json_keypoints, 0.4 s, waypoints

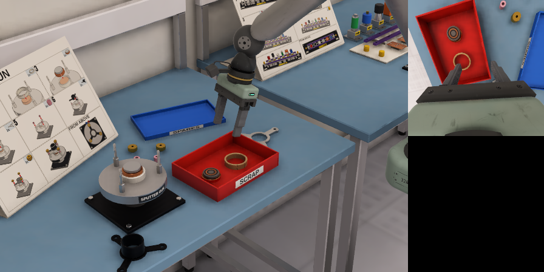R 398 -391 952, 28 -5 -96, -14 -99 1, 70. Base. Camera 1445 669 1810, -58 -63 -51, -73 68 -2
{"arm": {"points": [363.5, -385.6, 1066.5, 403.7, -346.6, 951.2, 391.4, -435.5, 951.9]}, "base": [0.0, 0.0, 0.000]}

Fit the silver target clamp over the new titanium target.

{"arm": {"points": [240.4, -388.9, 1005.2, 273.4, -343.8, 889.9, 273.3, -433.5, 889.7]}}
